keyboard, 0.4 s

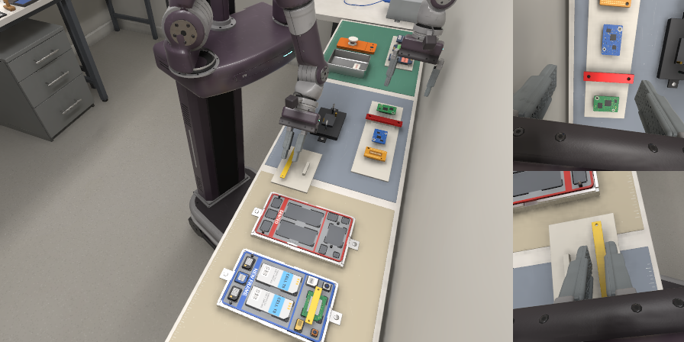R 88 653 649, -25 75 -62, -92 0 38, 19. L 407 537 799, -11 97 -23, -88 2 48, 94. Camera 1550, 0 74 67, 100 0 0

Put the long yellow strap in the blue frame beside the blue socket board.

R> d1 f9 w1
